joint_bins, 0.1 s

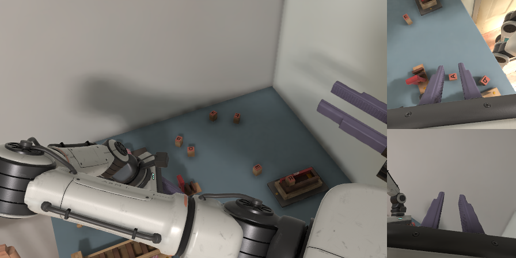R joints 26 -10 -42 134 -143 60 -17, 321 191 458, 25 96 14, 93 -28 23, 32. L joints 45 114 -90 111 145 -40 -102, 260 445 67, 29 -48 -83, -86 -52 0, 32. Torso joints 392. Camera -224 171 938, 61 31 -73, 42 -91 -4

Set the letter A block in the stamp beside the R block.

128 128 128 128 128 128 128 66 128 128 127 128 128 128 128 63 128
